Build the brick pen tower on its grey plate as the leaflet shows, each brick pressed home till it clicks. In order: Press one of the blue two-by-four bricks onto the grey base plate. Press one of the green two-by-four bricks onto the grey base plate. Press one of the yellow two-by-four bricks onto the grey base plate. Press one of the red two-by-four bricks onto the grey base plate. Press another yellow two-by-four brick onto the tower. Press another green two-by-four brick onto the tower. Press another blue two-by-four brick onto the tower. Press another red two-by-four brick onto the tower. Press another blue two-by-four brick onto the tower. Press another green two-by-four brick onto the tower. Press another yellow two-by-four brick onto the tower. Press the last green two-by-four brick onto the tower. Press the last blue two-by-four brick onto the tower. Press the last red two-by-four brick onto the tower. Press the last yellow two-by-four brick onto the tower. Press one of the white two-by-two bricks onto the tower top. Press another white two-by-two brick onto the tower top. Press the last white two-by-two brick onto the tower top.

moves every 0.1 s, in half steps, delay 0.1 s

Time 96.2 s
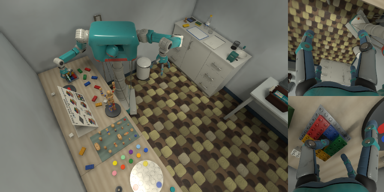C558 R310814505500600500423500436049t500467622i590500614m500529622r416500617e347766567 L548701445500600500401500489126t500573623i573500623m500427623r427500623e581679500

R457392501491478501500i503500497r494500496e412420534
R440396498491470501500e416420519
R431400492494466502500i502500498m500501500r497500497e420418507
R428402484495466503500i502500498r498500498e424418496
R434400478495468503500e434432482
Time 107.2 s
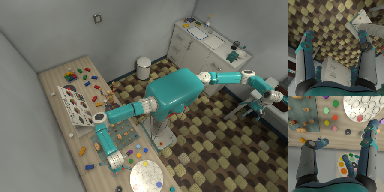C558 R473752274492600495491495401052t500467623i590500614m500533623r404500608e446720339 L709721364500600500414500449126t500573623i573500623m500427623r427500623e716700428

R407582504504484497500e486532537
R408582508502486498500
R407582512502486498500
R407580514502486498500e497544519
R409580516504488497500
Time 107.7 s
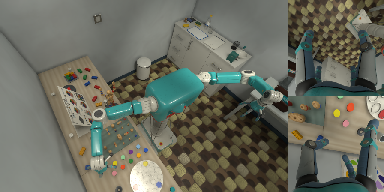C558 R447775275496600497505498400052t500467623i590500614m500533623r404500608e443728349 L709722365500600500414500448126t500573623i573500623m500427623r427500623e716700428

R412582518502490498500
R414582519502490498500
R420578520502490498500
R430572518500492498500
R442568516500494498500
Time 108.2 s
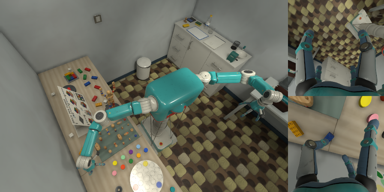C558 R423798280499600500515500401052t500467623i590500614m500533623r404500608e444738350 L709722365500600500414500448126t500573623i573500623m500427623r427500623e716700428

R455560512500496500500
R469546508
R480530503500498500500
R490516502
hold
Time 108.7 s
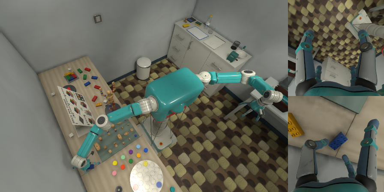C558 R412813283500600500518500402052t500467623i590500614m500533623r404500609e447746345 L709722365500600500414500448126t500573623i573500623m500427623r427500623e716700428

R498500500r499500500
hold
hold
R507522495t500505500i506500495m500496500r498500498
R513546492t500506500r498500498
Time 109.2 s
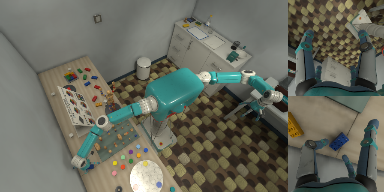C558 R412814283500600500518500402052t500467623i590500614m500533623r406500610e447746345 L709722365500600500414500448126t500573623i573500623m500427623r427500623e716700428

R511550494i506500495m500496500
R504538499t500506499m500496500
R500520502t500506500m500496501
R500508500m500496500
Rt500505500m500495500
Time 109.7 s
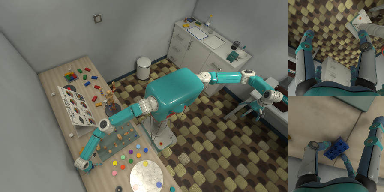C558 R414825282500600500518500402039t500476623i596500609m500528623r406500610e451752341 L709722365500600500414500448126t500573623i573500623m500427623r427500623e716700428

Rt500505500m500494500
Rt500505500
Rt500505500m500495500
Rt500505497m500491496
Rt500515491i497500502m500477487r501500500
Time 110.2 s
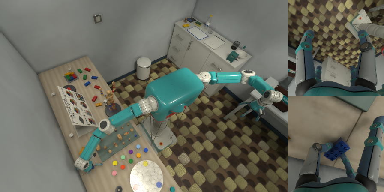C558 R414825282500600500518500402028t500482624i596500609m500523624r406500610e451752341 L709722365500600500414500448126t500573623i573500623m500427623r427500623e716700428

Rt500523485i495500504m500466477r503500503
R500498502500498500500t500525484i495500505m500465476r505500504
Rt500525484i495500504r505500504e504514501
R498498500500500500500i495500504r505500503
R500498500i494500505r504500503
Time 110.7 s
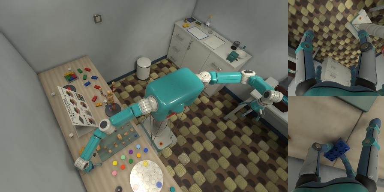C558 R414825282500600500519500402025t500483622i590500614m500521622r411500615e451753341 L709722365500600500414500448126t500573623i573500623m500427623r427500623e716700428

Ri497500502r503500502
Rr505500503
Rr503500502
Ri498500501r502500501
Ri497500502r502500501
R498484500e499502504
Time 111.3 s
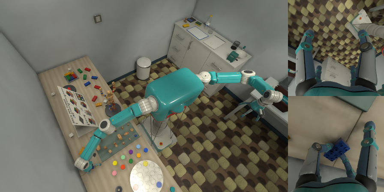C558 R414825282500600500519500402025t500483622i585500618m500521622r417500619e451754341 L709722364500600500414500448126t500573623i573500623m500427623r427500623e716700428

R500464502i497500502r502500501
R505442505i499500500r502500501
R509422506497500496500
R519408513497498494500
R528400519497496492500i497500501m500466477r502500501
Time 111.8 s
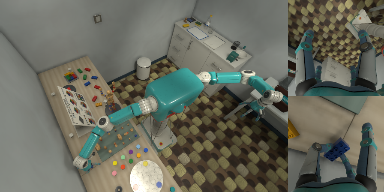C558 R415814282501600499519499402025t500483622i581500619m500521622r420500620e448750346 L709722364500600500414500448126t500573623i573500623m500427623r427500623e716700428

R539396526495494493500
R548394530495492493500i495500502r502500501
R557398535495490493500
R565406535493488493500
R573412536493486495500
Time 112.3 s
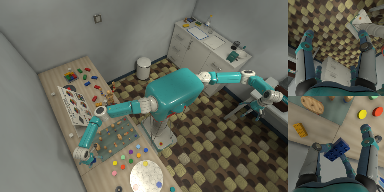C558 R427786289507600495525493403025t500483622i577500621m500521622r422500621e442741362 L709722365500600500414500448126t500573623i573500623m500427623r427500623e716700428

R580418537493484495500
R586424536493484495500
R590428537493486495500
R592430537493490497500
R590430537493494497500
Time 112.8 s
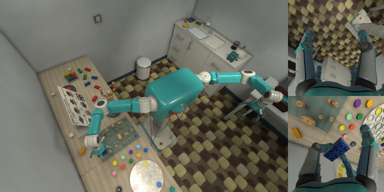C558 R449764299511599488538485409025t500483622i576500621m500521622r422500621e441739372 L709722365500600500414500448126t500573623i573500623m500427623r427500623e716700428

R592430539493498495500
R592430537495504495500e496478490
R591428535497508496500e494464479
R591426533499512496500e494452467
R594426526502516498500
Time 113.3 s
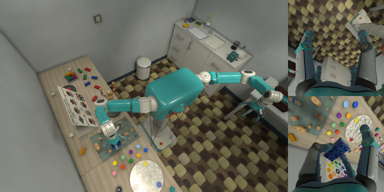C558 R474745309513598483537479409025t500483622i576500621m500521622r422500621e440734371 L709722365500600500414500448126t500573623i573500623m500427623r427500623e716700428

R595428522504522499500
R601434511504526501500
R606444502507530503500e529416389
R592460494507528505500e537434390
R569476490507522505500e536448418
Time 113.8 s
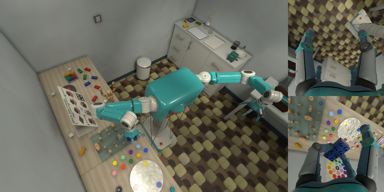C558 R501727314508598484517483403025t500483622i576500621m500521622r422500621e442713351 L709721365500600500414500448126t500573623i573500623m500427623r427500623e716700428

R539490493504514501500
hold
hold
hold
hold
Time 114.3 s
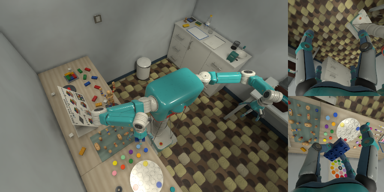C558 R511725313504599486507486401025t500483622i576500621m500521622r422500621e448706339 L709722365500600500414500448126t500573623i573500623m500427623r427500623e716700428

R500496500
R498494500 L498494500
R498484502e503500485 L498484500e500488500
R500468502e506492477 L500468502e500470502
R500454500e508478476 L500454502e498456502
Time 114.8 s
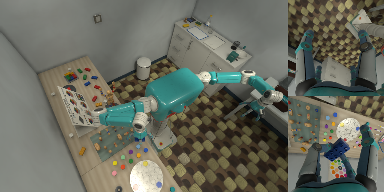C558 R511723313504599486507486401025t500483622i576500621m500521622r422500621e448706338 L709720364500600500414500448126t500573623i573500623m500427623r427500623e716699428

R498446502e508472478 L500446502e498454498
R500450502e505466485 L498448502e497456496
R500456500e501462496 L498456500e500460498
R500458500e500460500 L500458500e500460500
R500458500e500460500 L500458500e500460500
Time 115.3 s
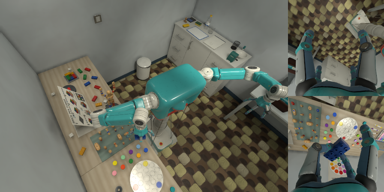C558 R511710312504599486507486401025t500483622i576500621m500521622r422500621e450698334 L709708365500600500414500448126t500573623i573500623m500427623r427500623e716687428

R500468500e496466503 L500468500e501464504
R498484502e497480505 L500484500e501478504
R498496502
L498498502
hold
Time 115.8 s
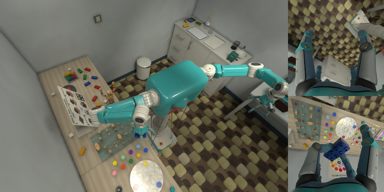C558 R511705313504599486507486401025t500483622i576500621m500521622r422500621e449691334 L709702364500600500414500448126t500573623i573500623m500427623r427500623e716680428

hold
hold
B497500500
B491500501
B483500501
